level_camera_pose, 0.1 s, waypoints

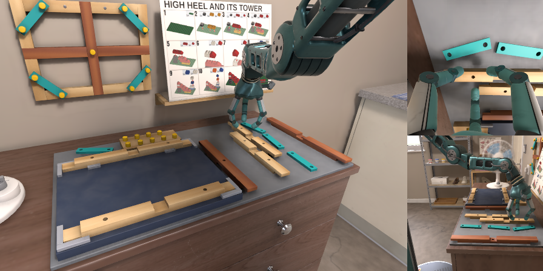R 153 335 801, 0 100 0, -6 0 -100, 51, tips 0 -34 152, 29 17 152, -29 17 153. Base. Camera 386, 1 44 90, 100 -3 0
R538584450500600500494500400051t500500500i500500500m500500500 B500500500

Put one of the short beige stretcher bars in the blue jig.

R538589450500600500493500400052t500499500i501501500m500501499
